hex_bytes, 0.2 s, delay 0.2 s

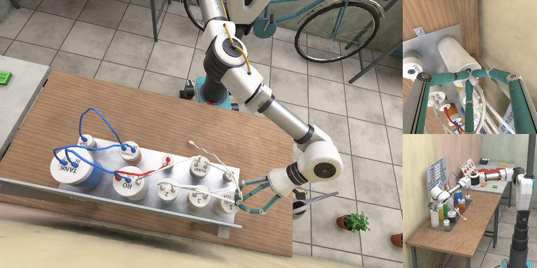R 221 718 61, -52 81 -27, -65 -58 -49, 8, tips 0 -8 197, 10 5 197, -11 5 198. Base. Camera 909, 12 92 38, 99 -13 0

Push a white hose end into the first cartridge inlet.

8057ED81E800800800F47800800800811806805800800800800800800
